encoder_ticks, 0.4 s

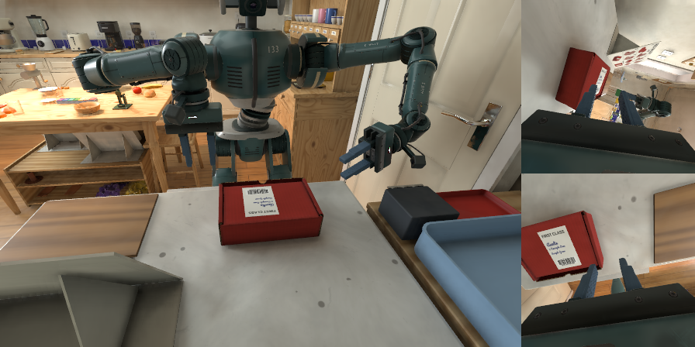R joints 93 36 -81 92 -87 100 56, 492 -156 176, 0 1 -100, 1 -100 -1, 40. L joints 116 56 -143 97 24 38 -29, 516 178 150, 32 -90 -31, 12 -29 95, 40. Torso joints 383. Base. Camera 981 -83 448, -83 10 -54, 12 99 1
3111,2453,1125,3092,1062,3188,2686,40,3363,2688,417,3157,2323,2482,1719,40,383,0,0,2048

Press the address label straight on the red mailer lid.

3121,2509,1134,3087,1067,3208,2627,40,3362,2688,417,3157,2323,2482,1718,40,383,0,0,2048
